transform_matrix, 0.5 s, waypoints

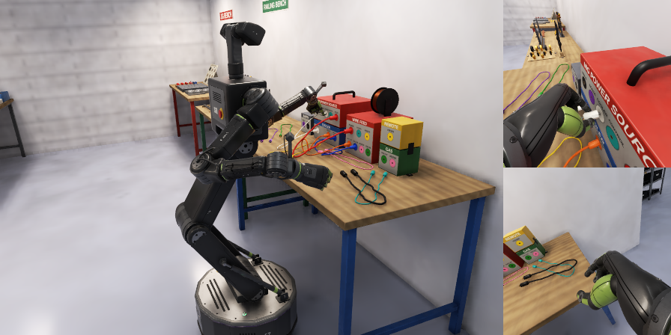R 154 -441 971, 55 60 -58, 73 -68 -1, 19, tips 15 24 124, 15 71 125, 7 43 74, -10 40 66, -22 39 60. L 687 405 987, 61 -5 -79, -9 -100 -1, 3, tips 14 -35 124, 16 -59 125, 7 -45 63, -10 -43 56, -22 -42 51. Base. Camera -488 -1468 1457, 33 88 -34, 93 -37 -5
right matrix: 0.396 0.733 0.552 0.154 0.419 -0.680 0.602 -0.441 0.817 -0.007 -0.577 0.971; gripper: 0.019; thumb: 0.015 0.024 0.124; index: 0.015 0.071 0.125; middle: 0.007 0.043 0.074; ring: -0.010 0.040 0.066; little: -0.022 0.039 0.060
left matrix: 0.785 -0.085 0.614 0.687 -0.071 -0.996 -0.048 0.405 0.616 -0.006 -0.788 0.987; gripper: 0.003; thumb: 0.014 -0.035 0.124; index: 0.016 -0.059 0.125; middle: 0.007 -0.045 0.063; ring: -0.010 -0.043 0.056; little: -0.022 -0.042 0.051
base: 0.000 0.000 0.000

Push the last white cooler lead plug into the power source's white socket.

right matrix: 0.396 0.733 0.552 0.154 0.418 -0.680 0.602 -0.442 0.817 -0.007 -0.576 0.971; middle: 0.006 0.043 0.074; little: -0.021 0.039 0.060
left matrix: 0.781 -0.096 0.617 0.692 -0.078 -0.995 -0.057 0.398 0.620 -0.004 -0.785 0.986; gripper: 0.000; thumb: 0.020 -0.067 0.109; index: 0.023 -0.026 0.107; ring: -0.010 -0.044 0.055
